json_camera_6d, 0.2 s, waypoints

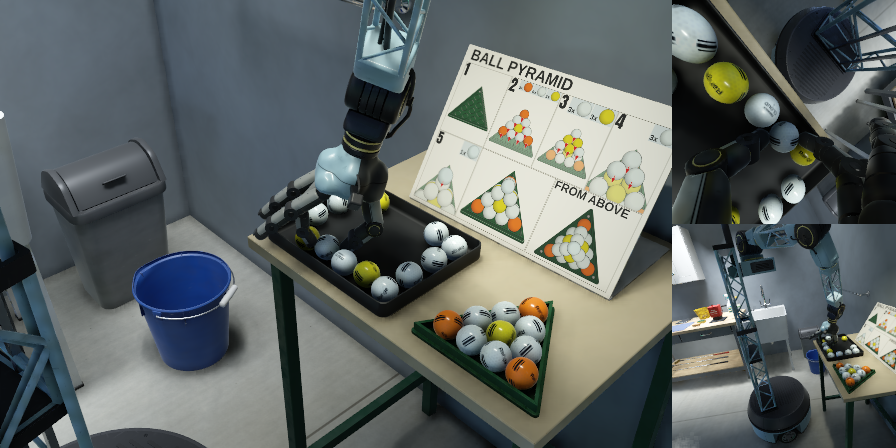R -11 26 1199, -27 80 54, -96 -24 -13, 37, tips 0 -31 176, 30 113 166, 0 29 178, -30 112 167. Camera 736, -3 -83 -56
{"arm": {"position": [-0.011, 0.026, 1.199], "rotation": [-0.026, 0.556, -0.831, -0.964, -0.235, -0.127], "gripper": 0.037, "thumb": [0.000, -0.031, 0.176], "index": [0.030, 0.113, 0.166], "middle": [0.000, 0.029, 0.178], "ring": [-0.030, 0.112, 0.167]}}

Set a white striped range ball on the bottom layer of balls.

{"arm": {"position": [-0.002, -0.010, 1.162], "rotation": [-0.024, 0.562, -0.826, -0.966, -0.225, -0.125], "gripper": 0.023, "thumb": [0.000, -0.023, 0.174], "index": [0.030, 0.102, 0.174], "middle": [0.000, 0.018, 0.174], "ring": [-0.030, 0.099, 0.175]}}
